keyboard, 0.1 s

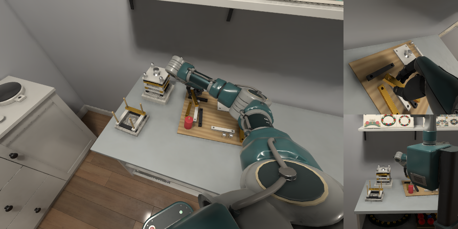R 118 561 550, 1 100 0, 98 -1 21, 13, tips 15 31 125, 21 60 127, 5 59 125, -10 40 66, -21 39 60. Base. Head -26 54. Camera 673, 0 81 59, 100 0 0

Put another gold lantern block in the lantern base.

> a22 r6 s8 q3 x12
